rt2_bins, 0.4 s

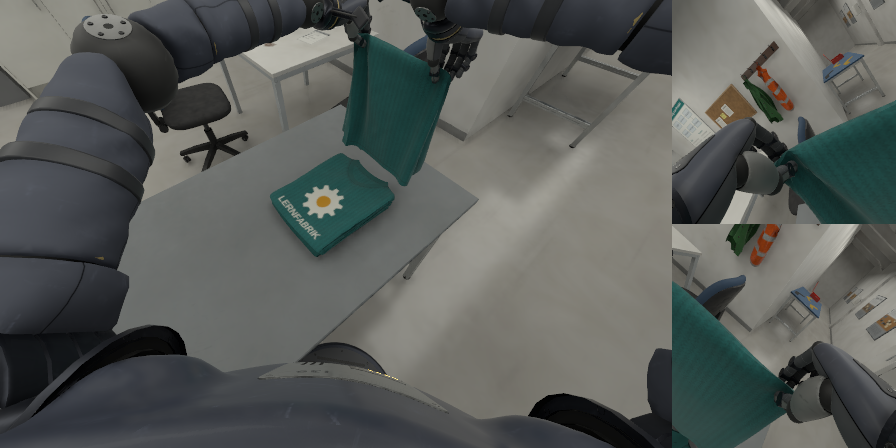R 690 -121 1216, 19 -12 -98, 83 -52 22, 3, tips 14 40 123, 21 59 126, 4 58 125, -12 54 123, -27 54 109. L 828 53 1217, 46 -22 -86, -77 38 -51, 1, tips 22 -45 122, 19 -63 127, 4 -58 125, -13 -53 122, -27 -55 110. Base. Head 8 57. Camera 119 10 1480, 53 8 -84, 15 -99 0

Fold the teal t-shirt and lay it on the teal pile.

0 140 127 116 126 124 122 255 128 128 128 128 128 128 128 128 128 128 128 128 128 128 128 146 123 115 125 123 124 255 128 128 128 128 128 128 128 128 128 128 128 128 128 128 128 128 128 128 128 128
